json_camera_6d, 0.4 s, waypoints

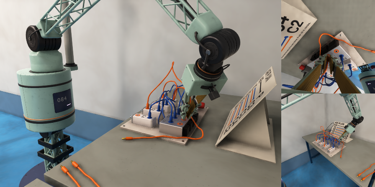R 191 82 830, -10 65 76, -98 6 -19, 11. Base. Camera 1208, 0 -96 -29
{"arm": {"position": [0.191, 0.082, 0.830], "rotation": [0.166, 0.762, -0.626, -0.981, 0.060, -0.187], "gripper": 0.011}, "base": [0.000, 0.000, 0.000]}

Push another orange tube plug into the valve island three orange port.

{"arm": {"position": [0.190, 0.089, 0.832], "rotation": [0.166, 0.758, -0.631, -0.981, 0.060, -0.185], "gripper": 0.000}, "base": [0.000, 0.000, 0.000]}
